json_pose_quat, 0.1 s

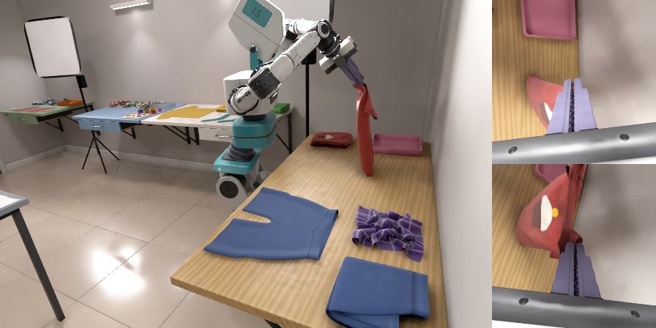R 515 -185 1180, 60 32 -74, 79 -8 61, 2. L 528 -30 1178, 61 8 -79, 79 -7 60, 3. Base. Camera 415 -1455 1369, -27 89 -38, 96 26 -8
{"right": {"position": [0.515, -0.185, 1.180], "rotation": [0.110, 0.647, 0.670, 0.346], "gripper": 0.002}, "left": {"position": [0.528, -0.030, 1.178], "rotation": [0.191, 0.683, 0.655, 0.261], "gripper": 0.003}, "base": [0.000, 0.000, 0.000]}

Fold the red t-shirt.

{"right": {"position": [0.501, -0.183, 1.166], "rotation": [0.097, 0.654, 0.673, 0.333], "gripper": 0.000}, "left": {"position": [0.514, -0.029, 1.163], "rotation": [0.175, 0.689, 0.658, 0.249], "gripper": 0.005}}
